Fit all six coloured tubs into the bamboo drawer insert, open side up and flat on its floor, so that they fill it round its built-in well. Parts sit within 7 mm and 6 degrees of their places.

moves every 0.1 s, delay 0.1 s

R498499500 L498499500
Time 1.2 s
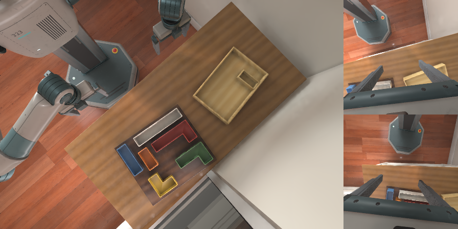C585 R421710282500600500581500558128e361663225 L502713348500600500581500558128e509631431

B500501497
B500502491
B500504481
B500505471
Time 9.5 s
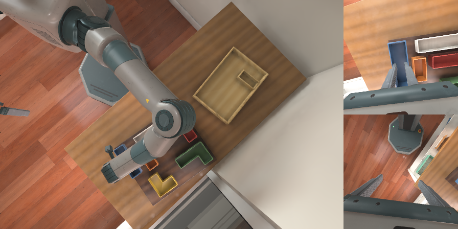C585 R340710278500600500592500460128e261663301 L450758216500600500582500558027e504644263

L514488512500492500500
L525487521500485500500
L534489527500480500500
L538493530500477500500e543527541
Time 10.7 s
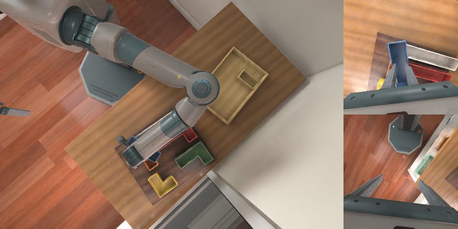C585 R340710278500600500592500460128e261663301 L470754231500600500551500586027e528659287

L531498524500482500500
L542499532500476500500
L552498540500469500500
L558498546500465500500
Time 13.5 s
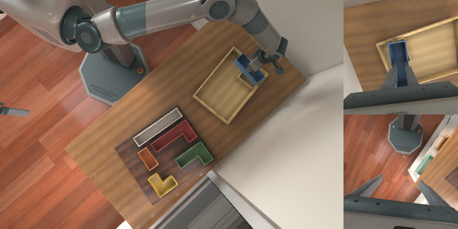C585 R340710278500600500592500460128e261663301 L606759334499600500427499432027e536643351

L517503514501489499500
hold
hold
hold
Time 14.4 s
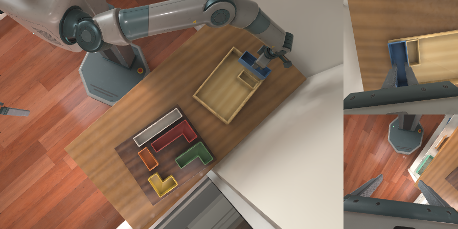C585 R340710278500600500592500460128e260663301 L612761339500600500436500423027e539652351

L500511500
L500513500
L500514501
L500516501e503517503
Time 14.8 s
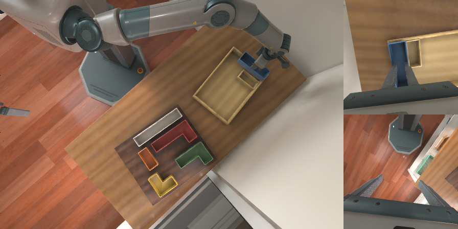C585 R340710278500600500592500460128e261663301 L612765338500600499436500423027e539654351

L501517501e502519506
L502516501e501519506
L501514501e501517505
L501510501e501514503
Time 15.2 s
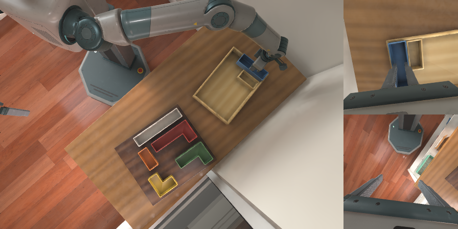C585 R340710278500600500592500460128e260663301 L612770338500600499436500423027e540660353

Le500509503
L500502501
hold
hold
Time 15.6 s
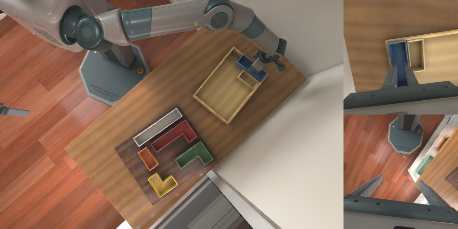C585 R340710278500600500592500460128e260663301 L613773338500600500436500423027e540663354

hold
L500499501500500499490
L500498501500500499490
L500496501499500499496e500501506
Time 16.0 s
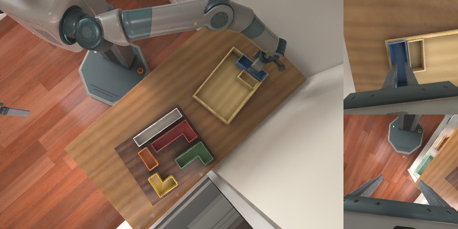C585 R340710278500600500592500460128e261663301 L613773338500600500436500423017e540663354

L500493501e499501509
L499487502
L499481501500500500500
L499475501
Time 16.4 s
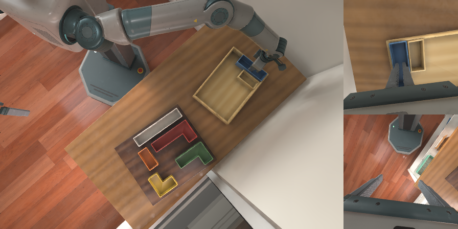C585 R340710278500600500592500460128e261663301 L613772338501600499436500423013e540662356

L498472499
L494473495500499500500
L488477486500496500500
L477481470499492500500
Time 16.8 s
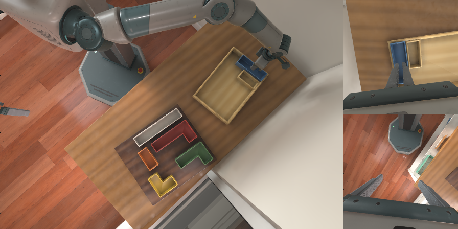C585 R340710278500600500592500460128e261663301 L612763338501600500436500423013e539656357

L466484454499489501500
L457489443499486501500
L452494437500485501500
L450498435500484501500
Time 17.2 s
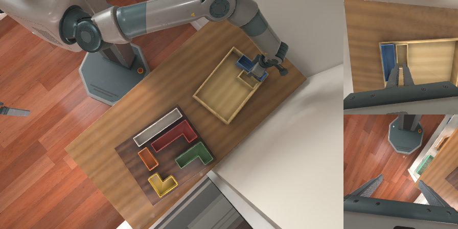C585 R340710278500600500592500460128e261663301 L604758325501600499445500416013e536643351

L450499435500484501500
L450499435499484501500
L450499435499484501500
L450500435499484501500e488483453
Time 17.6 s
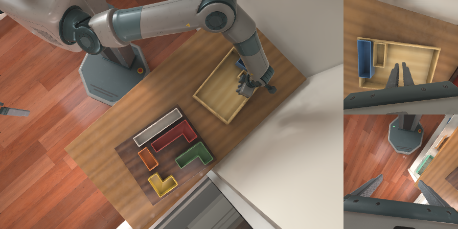C585 R340710278500600500592500460128e261663301 L588758304501600500461501408013e533632336

L450500435499484501500e487486453
L450500435499484501500e486489452
L450499435499484501500e484491450
L450499435499483500500e482493450
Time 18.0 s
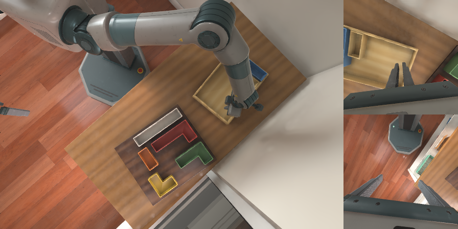C585 R340710278500600500592500460128e261663301 L572758282501600500478500402013e529626320

L450499435499483500500
L450499435499484501500
L450499435499484501500
L450499435499484501500
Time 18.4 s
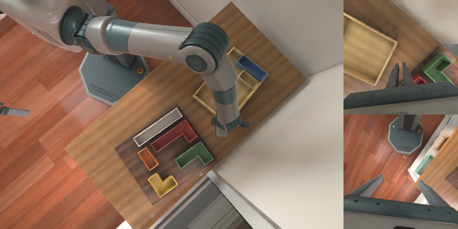C585 R340710278500600500592500460128e261663301 L556758261501600500497500400013e522624303

L450499435499484501500
L450499435499484501500
L450499435499484501500
L450499435499484501500
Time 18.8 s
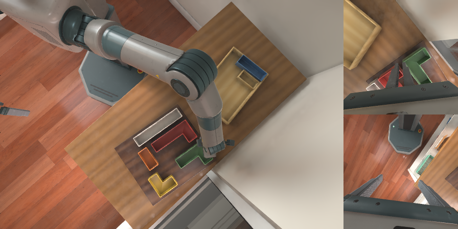C585 R340710278500600500592500460128e261663301 L540758239501600500515500401013e514624287

L450499435499484500500
L450500435499484500500
L450501435499484500500
L450505435499484501500
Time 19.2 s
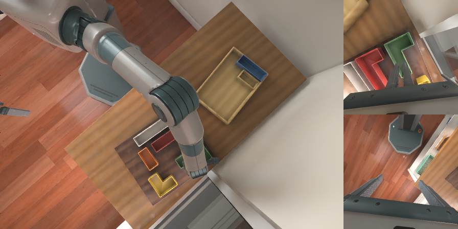C585 R340710278500600500592500460128e261663301 L524758217501600500533500406013e502627271

L451508436499484501500
L455510441499485501500
L461509449499487501500
L471507462499491501500
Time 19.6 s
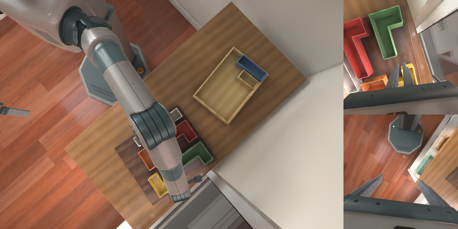C585 R340710278500600500592500460128e261663301 L509760196500600501550500413013e489634255

L480504475499494500500
L489501487
hold
hold
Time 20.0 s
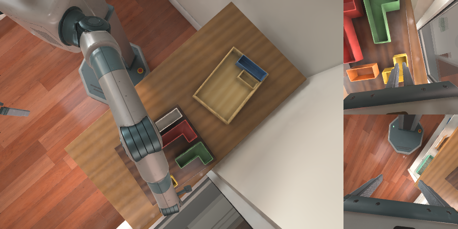C585 R340710278500600500592500460128e261663301 L501763186500600501557500418013e481640248

L499499501
hold
hold
L499504502
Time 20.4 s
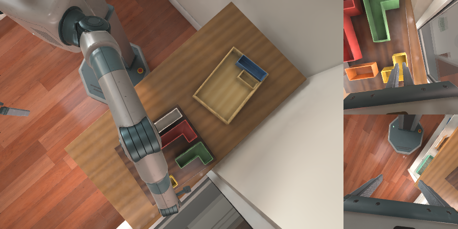C585 R340710278500600500592500460128e261663301 L500763185500600500557500418013e481640248

L499510502499499501500
L499518502
L500522501
L500521501500500500500
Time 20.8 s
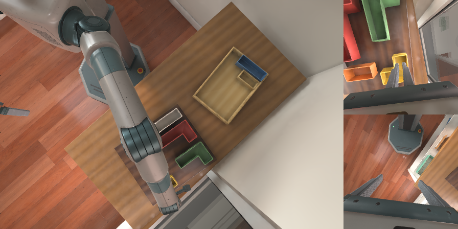C585 R340710278500600500592500460128e261663301 L500767185499600500558500418013e482642248

L500518502
L500511502
L500505502500500500517
hold
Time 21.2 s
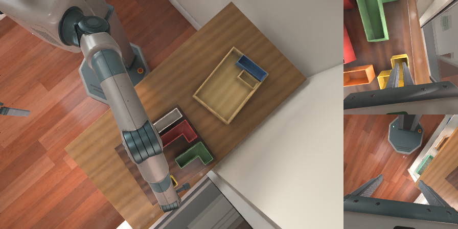C585 R340710278500600500592500460128e261663301 L500773185499600500558500418013e482647246

hold
L499499501
L499498501
L499494501
L499489501
L500479501
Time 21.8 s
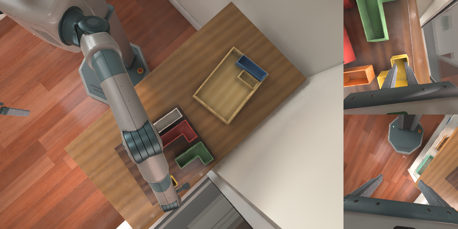C585 R340710278500600500592500460128e261663301 L500773185499600500558500418027e482648246

L500470502
L500464502
L499465502
L499472502
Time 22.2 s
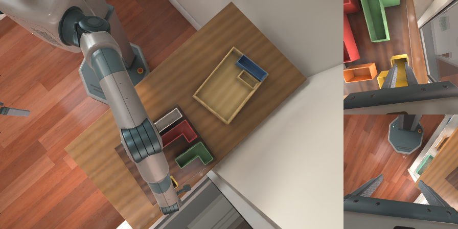C585 R340710278500600500592500460128e261663301 L500766185499600500558500418027e482642248

L499481501
L500489501
hold
hold
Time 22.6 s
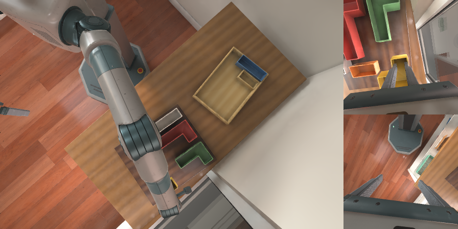C585 R340710278500600500592500460128e261663301 L500759185499600500558500418027e481637250

hold
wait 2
L503492508499502500500
L510487517499504500500
L522485533499509500500
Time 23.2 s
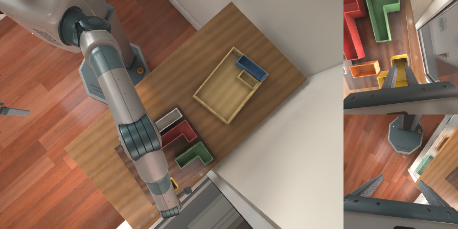C585 R340710278500600500592500460128e261663301 L500758186499600500557500418027e481637250

L532488549500513500500e534479532
L540493560500517500500e541480539
L543497566501518500500e543483542
L544499568501519500500e542486544
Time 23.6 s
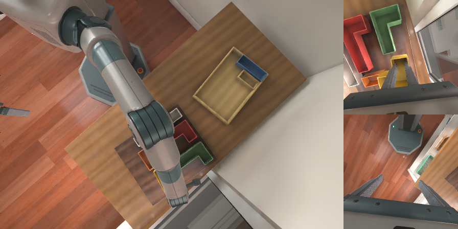C585 R340710278500600500592500460128e261663301 L510754198500600499547499412027e491629260

L544499568501519500500
L544499569501519499500
L545499569500519499500
L545499569501519499500
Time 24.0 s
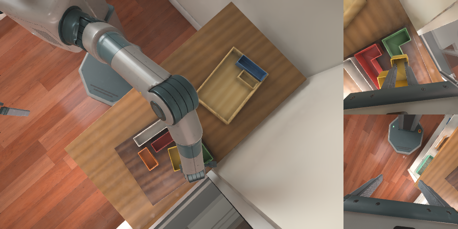C585 R340710278500600500592500460128e261663301 L524754220499600499527500404027e505624275

L546499569501519500500
L546499569501519500500
L546499569501519500500
L546499569501519499500
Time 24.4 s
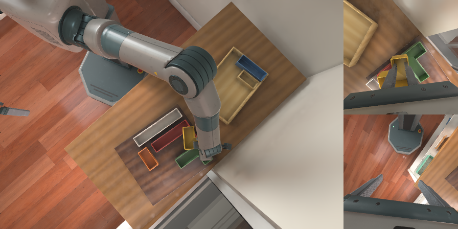C585 R340710278500600500592500460128e261663301 L539754242499600499506499400027e515621292

L545499569501519499500
L545498569501518499500
L545498569501518500500
L546498569500518500500
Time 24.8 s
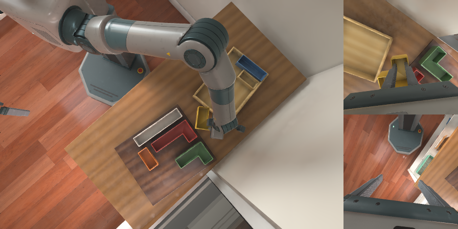C585 R340710278500600500592500460128e260663301 L554754263500600500484500401027e523621308

L546499569500519500500e518512554
L546501569500519499500e516515554
L545504569501519499500e515519551
L545507569501519499500
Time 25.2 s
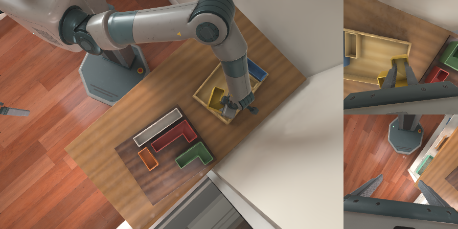C585 R340710278500600500592500460128e260663301 L569754285499600499464499407027e528624327

L545510568501518499500
L541511562501517500500
L535510554501515500500
L526507540501511500500
